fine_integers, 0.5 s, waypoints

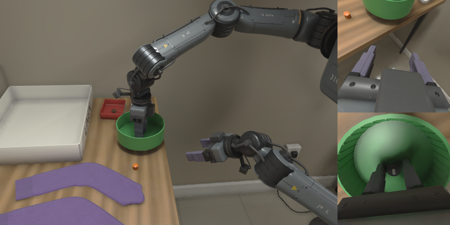R 643 -230 42, 0 0 -100, -35 -94 0, 39. L 471 -94 56, 55 -62 -57, -75 -67 0, 75. Base. Camera 716 547 649, -18 -81 -56, -98 18 5
64284,-22970,4245,30885,-5577,-6,3904,47104,-9416,5628,22708,-10132,11881,7470,0,0,0

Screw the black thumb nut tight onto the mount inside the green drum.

64282,-22969,4345,29556,10531,-17,3904,47097,-9424,5673,22710,-10134,11886,7410,-4,-8,-3
